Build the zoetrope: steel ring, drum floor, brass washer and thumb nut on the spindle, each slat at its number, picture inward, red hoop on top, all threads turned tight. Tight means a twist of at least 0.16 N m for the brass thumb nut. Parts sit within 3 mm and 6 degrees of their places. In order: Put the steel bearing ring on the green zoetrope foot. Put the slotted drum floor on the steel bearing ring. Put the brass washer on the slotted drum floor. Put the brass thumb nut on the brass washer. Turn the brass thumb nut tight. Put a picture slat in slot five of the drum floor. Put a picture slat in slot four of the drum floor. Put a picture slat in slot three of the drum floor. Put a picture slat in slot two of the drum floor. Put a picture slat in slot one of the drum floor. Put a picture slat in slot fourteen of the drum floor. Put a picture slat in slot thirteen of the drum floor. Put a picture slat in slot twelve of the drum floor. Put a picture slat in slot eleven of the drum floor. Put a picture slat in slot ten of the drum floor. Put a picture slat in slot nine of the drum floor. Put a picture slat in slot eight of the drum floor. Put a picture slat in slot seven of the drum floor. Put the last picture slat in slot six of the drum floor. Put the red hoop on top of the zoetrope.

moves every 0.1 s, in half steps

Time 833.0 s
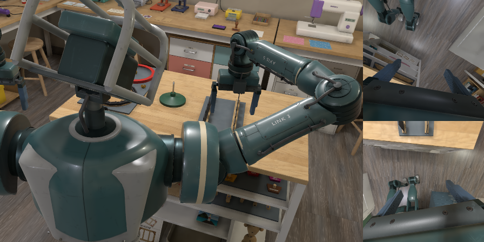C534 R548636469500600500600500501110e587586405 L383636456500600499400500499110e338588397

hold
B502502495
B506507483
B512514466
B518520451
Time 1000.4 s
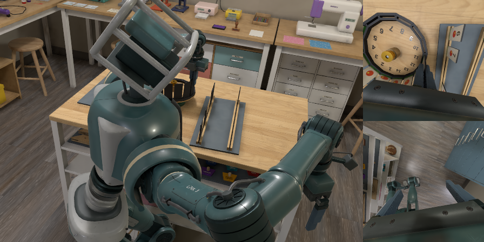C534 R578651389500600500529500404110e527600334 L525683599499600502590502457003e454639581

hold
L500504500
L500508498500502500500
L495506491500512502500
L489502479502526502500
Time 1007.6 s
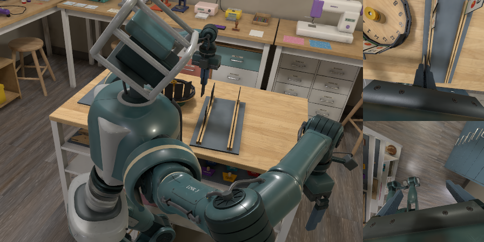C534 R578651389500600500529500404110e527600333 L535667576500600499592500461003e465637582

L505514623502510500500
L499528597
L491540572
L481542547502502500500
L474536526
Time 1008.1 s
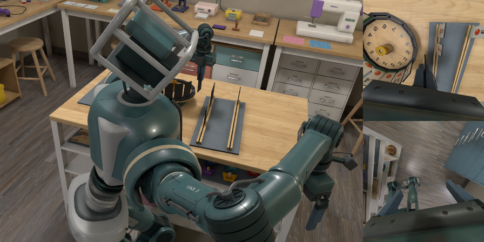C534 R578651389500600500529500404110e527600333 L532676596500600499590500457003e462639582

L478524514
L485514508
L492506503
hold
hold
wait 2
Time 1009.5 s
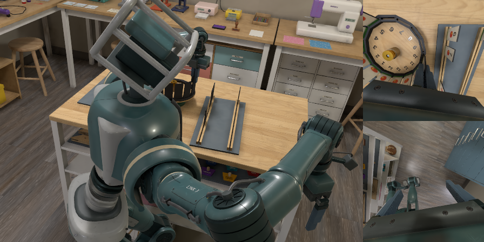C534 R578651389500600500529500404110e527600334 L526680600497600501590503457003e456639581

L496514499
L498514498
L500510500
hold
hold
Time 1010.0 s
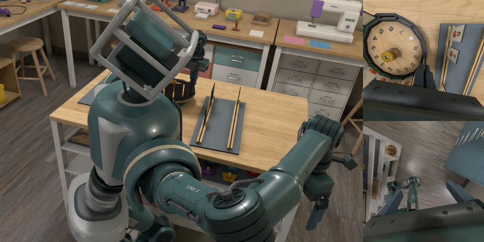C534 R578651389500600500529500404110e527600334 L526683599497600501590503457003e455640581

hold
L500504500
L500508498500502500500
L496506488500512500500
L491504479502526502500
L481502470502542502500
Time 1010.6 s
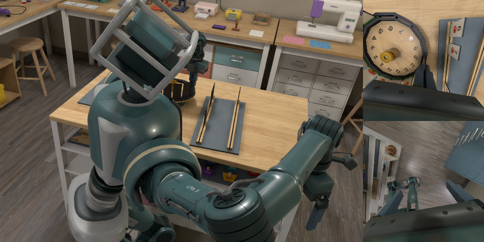C534 R578651389500600500529500404110e527600334 L525684598497600502587504451003e454640581

L474500465503550504500
L475500469501544504500
L481500479500534502500
L488500490500518502500
L495500497500506500500
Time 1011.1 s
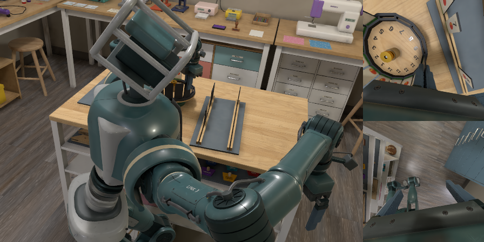C534 R578651389500600500529500404110e527600334 L519684591495600505563507423003e448639579

hold
hold
L500500500500498500511
hold
hold
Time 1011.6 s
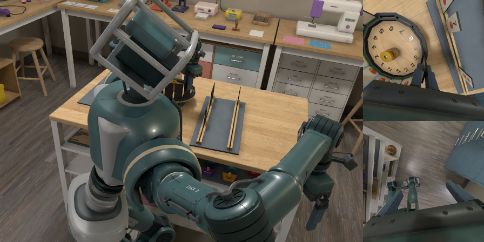C534 R578651389500600500529500404110e527600334 L519684591496600505563506423014e447639579

hold
L500498500500500500508
L500488500
L502474500
L504454501
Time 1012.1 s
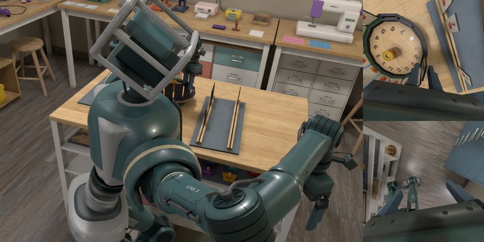C534 R578651389500600500529500404110e527600334 L519682591496600505563506423022e448639579

L513440504502496498500
L538444508503488495500
L565456516507478491497e562494509
Re500496500 L597482526510468486500e578492508
L618506532512460484500e594494504
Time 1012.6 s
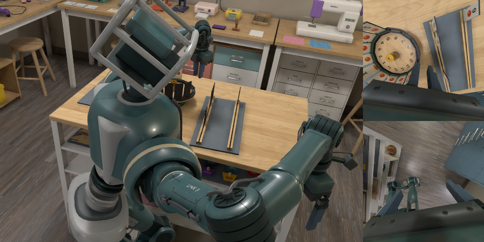C534 R578651389500600500529500404110e527600333 L533669594501600509575505434019e461638581

L627522535514456484500e601500499
L629528537518456483500e604504492
L631532539518458485500e610502481
L627536537517462489500
L614536533515470492500
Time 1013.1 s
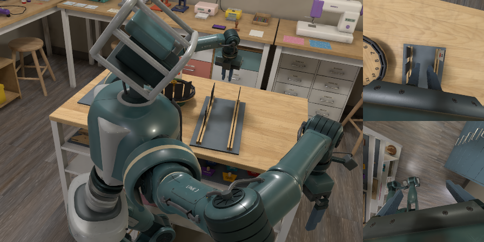C534 R578651389500600500529499404110e527600334 L564676603507597523594502465019e491638577

L595536526511480494500
L564532519505490495500
L536526511
L515516506
L505506503502500500500
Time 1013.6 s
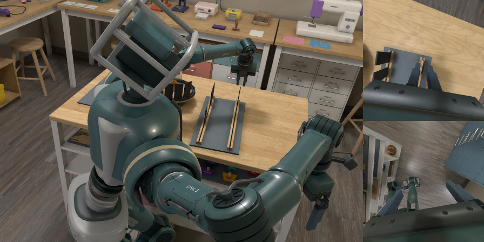C534 R578651389500600500529499404110e527600334 L583684608507595529597500477019e508639570

hold
hold
hold
L500510500
L500522500502500502500
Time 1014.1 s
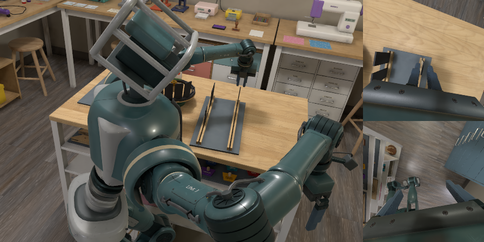C534 R578651389500600500529500404110e527600334 L583685608507595530597500477019e508640570

L500538500
L502552500502500502500
L502550500
L500540500
L500520500
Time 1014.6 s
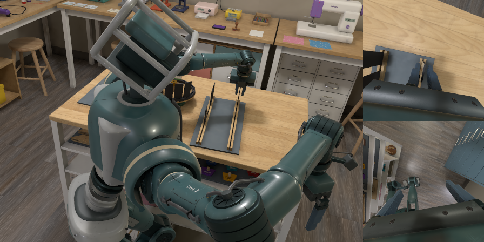C534 R578651389500600500529500404110e527600334 L583697608506595532597502478019e508644569

hold
L500500500
L500500500500500500481
hold
L500500500
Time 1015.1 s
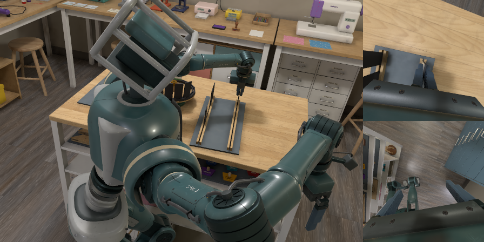C534 R578651389500600500529500404110e527600334 L583697608506595532597502478004e508645569

hold
hold
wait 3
L500484500
L500468500
L498462498
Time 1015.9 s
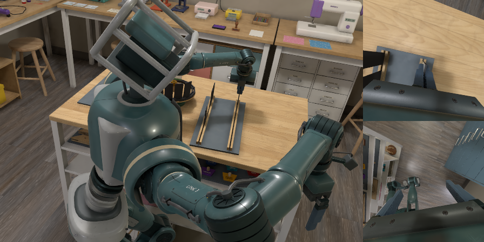C534 R578651389500600500529500404110e527600334 L583694608506595532597502478003e508644569

L491462497498502500500
L473444494498504500500
L453426487500506500500
L430418480500510500500
L413424477498514500500
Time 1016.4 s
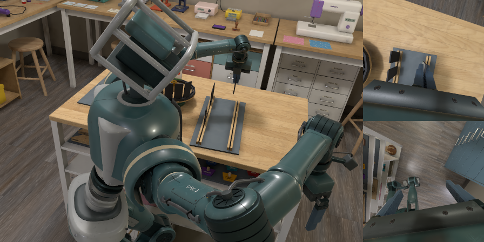C534 R578651389500600500529500404110e527600334 L574677605508595531596501473003e496638576

L397440473498516500500
L390460470498516500500
L388488471498516500500
L393510472498514500500
L410530481498508500500
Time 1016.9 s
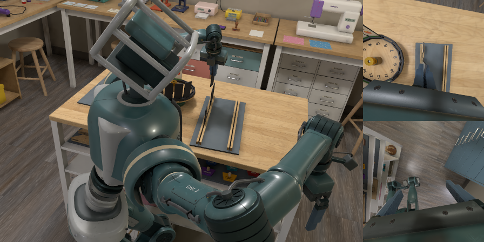C534 R578651389500600500529500404110e527600334 L548668599513595530592500460003e466638582

L426542491498504500500
L446542502
L461534510
L475522510
L483512507
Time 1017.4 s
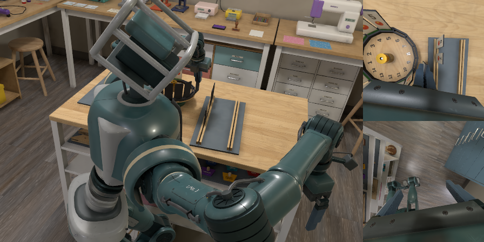C534 R578651389500600500529500404110e527600334 L531678598514595528590500457003e450639580

hold
L496502503
hold
hold
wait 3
L495500505500500502500
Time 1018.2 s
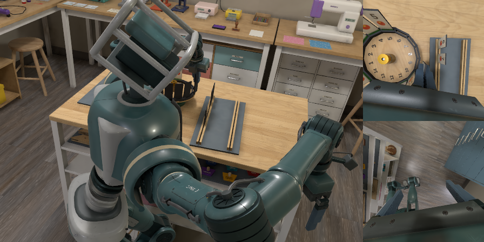C534 R578651389500600500529500404110e527600334 L530678599513595528590500457003e448639580

L487502508501500504500
L483508511501500504500
L485512508501500504500
L491514505
L496514501
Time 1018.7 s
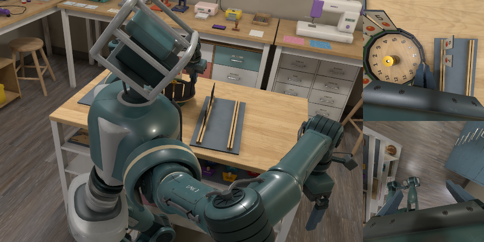C534 R578651389500600500529500404110e527600334 L526681601510595529590503457003e447639579

L500512500
L500508500
L500504500
hold
hold
L502504500
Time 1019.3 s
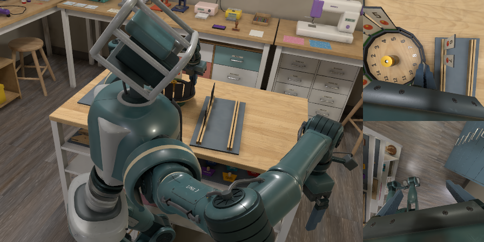C534 R578651389500600500529500404110e527600334 L526683601510595529590503457003e446639579

L500508498500502500500
L496506488502514502500
L491502479502528502500
L483500468502540502500
L476502463503550504500
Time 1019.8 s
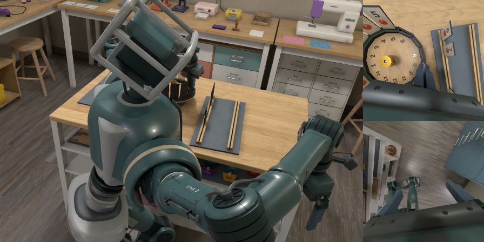C534 R578651389500600500529500404110e527600334 L524684596516595527578505438003e442638578

L477502469503546504500
L483500478500534502500
L490500487500518502500
hold
hold
hold
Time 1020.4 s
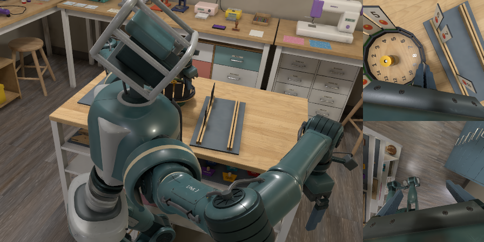C534 R578651389500600500529500404110e527600334 L521684592519595524563507422003e435637575

L500498500500500500511
hold
hold
hold
L500496502500500500508
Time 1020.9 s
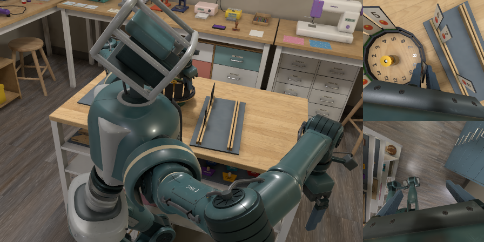C534 R578651389500600500529500404110e527600334 L521684592519595524563507422014e435637575

L500484500
L500466500
L502448498500498500500
L506444487496492503500
L516448469491480505500
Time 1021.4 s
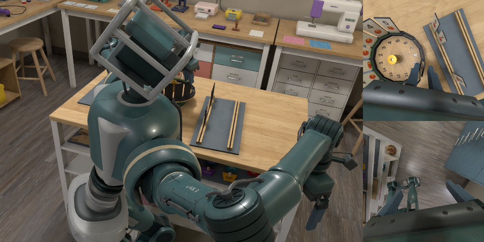C534 R578651389500600500529500404110e527600334 L521674591518595524565507424022e438638576

L528468447485464508497
L541492425479448511500
L549516410474442512500e594502518
Re500496498 L552536403471442508500e585498511
Re502506498 L547550414477450506500
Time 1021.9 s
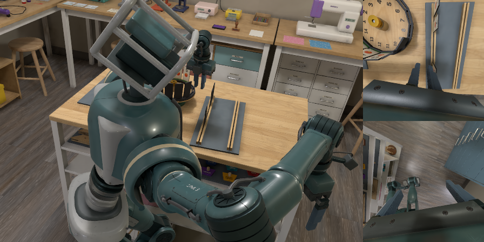C534 R578651389500600500529500404110e527599334 L531672573503599511589502454019e460638581

L541556427484462502500
L530552447490478500500
L518538469494490499500
L508522487
L503510495
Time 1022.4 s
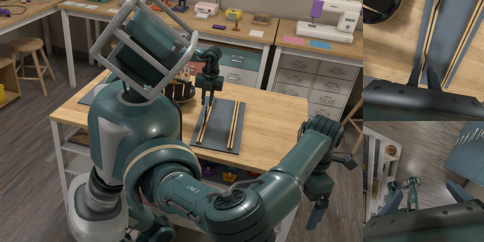C534 R578651389500600500529500404110e527600333 L539685558500600500597500478019e469641582

hold
hold
hold
hold
L502508500
L502518498500500502500
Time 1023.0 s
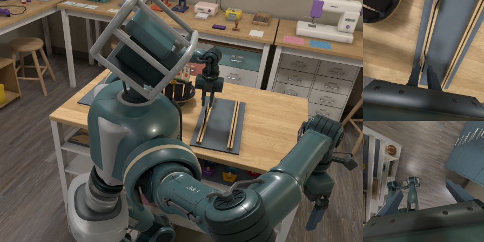C534 R578651389500600500529500404110e527600333 L539686557500600500597500477019e469641582

L500536498
L500546500
L500544500
L500534500
L500518500
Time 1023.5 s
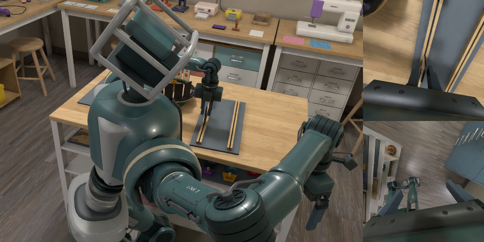C534 R578651389500600500529500404110e527600333 L539696557499600500597501477019e469643582

hold
hold
L500500500500502502481
hold
L500500500500500500500
hold
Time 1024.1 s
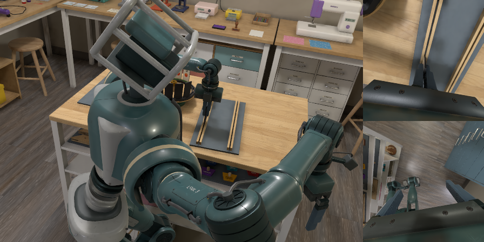C534 R578651389500600500529500404110e527600333 L539697557498600500597502477004e469644582

hold
hold
L500484500
L500470500
L501464504
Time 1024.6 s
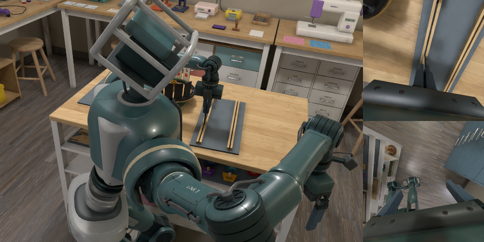C534 R578651389500600500529500404110e527600333 L539692557499600500597501477003e469643582

L500464512500502500500
L497452533500506500500e490482502
L495440557500512500500
L493438586500516498500
L492444604500520498500
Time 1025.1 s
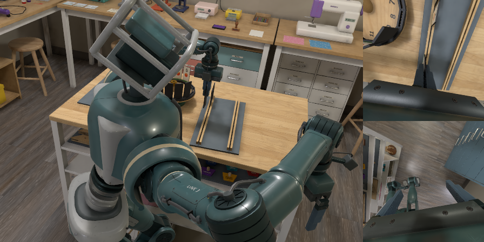C534 R578651389500600500529500404110e527600333 L538678573500600500594500467003e466639582

L490452609502518500500
L489466603502516500500
L486490583502510500500
L481514562502506500500
L476528540
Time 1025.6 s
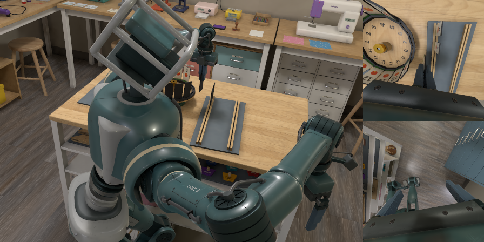C534 R578651389500600500529500404110e527600333 L534674595500600500590500457003e463638582

L471530523
L476522512
L485512508
L492506503
L498502500
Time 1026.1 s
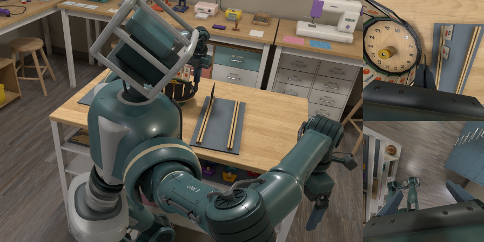C534 R578651389500600500529500404110e527600333 L529679598500600500590500457003e458639581

hold
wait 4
L493500505500500502500
L485502508501500504500
L483508511501500504500
L485512508503500504500
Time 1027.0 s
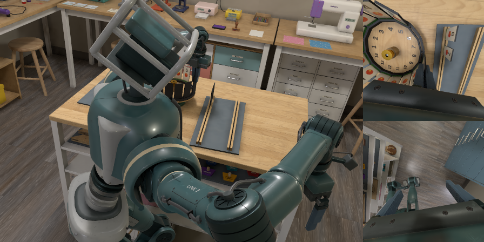C534 R578651389500600500529500404110e527600333 L527679599498600501590502457003e457639581

L490514503
L496514499
L498512498
L500508498
hold
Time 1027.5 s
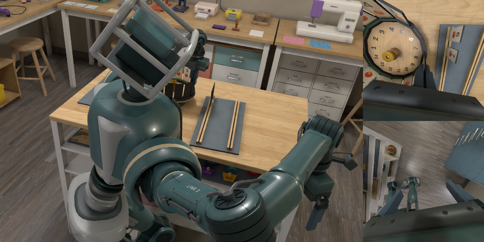C534 R578651389500600500529500404110e527600333 L526682600497600502590503457003e455639581

L500506500
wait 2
L500502500
L500498502498500500500
L500490502498500498500
L500484502
